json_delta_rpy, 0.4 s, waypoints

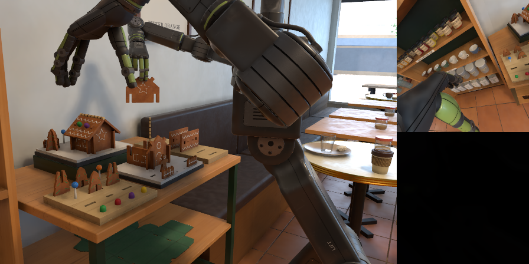R 501 -311 1143, 0 0 -100, -46 89 0, 4, tips 15 36 125, 25 54 126, 6 55 125, -10 43 56, -22 42 51. L 307 399 1187, 0 0 -100, -100 0 0, 96, tips 15 12 123, 21 -106 124, 4 -106 125, -13 -107 122, -28 -104 102. Base. Camera 11 958 1236, 20 -95 -22, -98 -21 2

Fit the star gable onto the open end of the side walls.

{"right": {"position": {"x": -4.7, "y": 56.2, "z": -71.7}, "rotation": {"roll": -0.2, "pitch": 0.2, "yaw": 33.1}, "grip": 0.00, "thumb": {"thumb_x": 1.0, "thumb_y": 10.0, "thumb_z": -2.6}, "index": {"index_x": -1.7, "index_y": -5.6, "index_z": -2.1}, "middle": {"middle_x": -0.5, "middle_y": -3.8, "middle_z": -1.8}, "ring": {"ring_x": -0.3, "ring_y": -0.6, "ring_z": 0.2}, "little": {"little_x": 0.5, "little_y": -0.4, "little_z": 0.0}}, "left": {"position": {"x": -0.3, "y": 0.9, "z": 0.1}, "rotation": {"roll": 0.0, "pitch": -0.1, "yaw": 0.0}}, "base": {"forward": -0.2, "left": -0.1, "turn_left": 0.0}}
